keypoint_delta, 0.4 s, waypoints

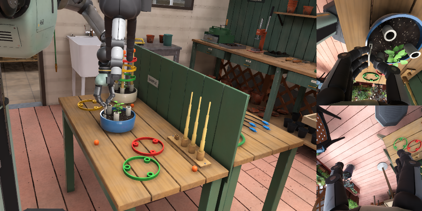R -69 125 525, 0 100 0, -10 0 100, 126, tips 0 -75 145, 23 74 147, 0 74 147, -23 74 147. L -218 501 1203, 5 97 -23, 87 6 48, 0, tips 0 9 145, 23 -8 146, 0 -8 147, -23 -8 146. Base. Camera 1363, 4 38 93, 100 -10 0

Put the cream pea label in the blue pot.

R500500500 L501509500499500500499500500t500490496i500506498m500507497r500506498 B500500500
